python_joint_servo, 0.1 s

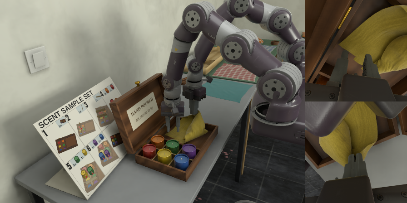R joints -33 38 16 98 0 28 -43, 399 36 89, 0 0 -100, 97 -24 0, 2. L joints -6 54 -7 115 0 18 -60, 445 150 51, 0 0 -100, -91 -41 0, 31. Torso joints 722. Base. Camera -6 961 650, 50 -74 -45, -84 -53 -6
right.servo_j([-0.584, 0.663, 0.276, 1.712, 0.006, 0.488, -0.753])
right.gripper.move(0.002)
left.servo_j([-0.102, 0.938, -0.118, 2.007, 0.005, 0.308, -1.050])
left.gripper.move(0.031)
torso.move(0.722)
base.move(0.000, 0.000, 0.000)

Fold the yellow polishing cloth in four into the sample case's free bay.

right.gripper.move(0.000)
left.servo_j([-0.101, 0.928, -0.114, 2.009, 0.006, 0.313, -0.894])
left.gripper.move(0.035)
